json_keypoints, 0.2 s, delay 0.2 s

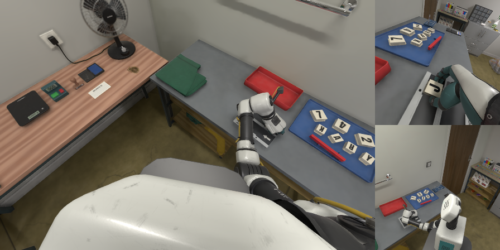R 459 -361 27, 28 -20 -94, -59 -81 -1, 42, tips 14 19 125, 24 77 125, 6 76 125, -10 42 56, -22 41 51. Base. Head 10 62. Camera 68 8 683, 44 8 -90, 17 -98 -1
{"arm": {"points": [424.7, -337.7, 139.5, 477.0, -336.2, 27.1, 440.6, -386.4, 26.6], "thumb": [14.3, 19.5, 124.5], "index": [23.7, 76.6, 125.2], "middle": [6.3, 76.3, 125.3], "ring": [-10.1, 41.7, 56.2], "little": [-21.8, 41.4, 51.2]}, "base": [0.0, 0.0, 0.000], "head": [0.175, 1.080]}

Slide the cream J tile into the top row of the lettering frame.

{"arm": {"points": [424.7, -337.7, 139.4, 478.9, -333.7, 27.1, 438.8, -389.0, 26.6], "thumb": [15.2, 15.4, 124.6], "index": [23.7, 78.6, 125.2], "middle": [6.3, 78.3, 125.3], "ring": [-10.1, 40.6, 63.9], "little": [-21.9, 40.1, 55.5]}, "base": [0.0, -0.1, 0.000]}
